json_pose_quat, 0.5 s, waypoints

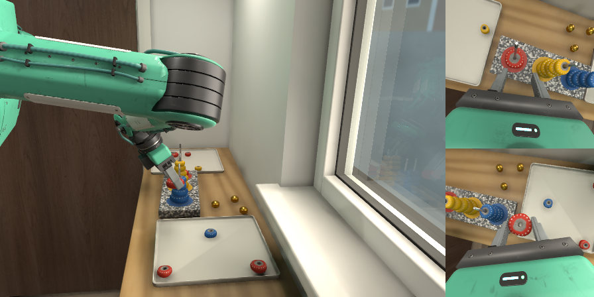R 501 -24 135, 48 8 -87, 15 -99 -1, 49. L 536 250 102, 50 -7 -86, -11 -99 1, 53. Base. Camera 304 -922 516, 33 89 -30, 94 -34 2
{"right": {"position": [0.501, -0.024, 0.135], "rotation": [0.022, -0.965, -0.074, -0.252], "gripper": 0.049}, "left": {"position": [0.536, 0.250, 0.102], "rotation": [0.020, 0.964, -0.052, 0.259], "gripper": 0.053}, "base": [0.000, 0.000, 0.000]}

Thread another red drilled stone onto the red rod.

{"right": {"position": [0.525, 0.149, 0.183], "rotation": [0.033, -0.961, -0.104, -0.254], "gripper": 0.039}, "left": {"position": [0.591, 0.433, 0.083], "rotation": [0.007, 0.965, -0.014, 0.261]}}
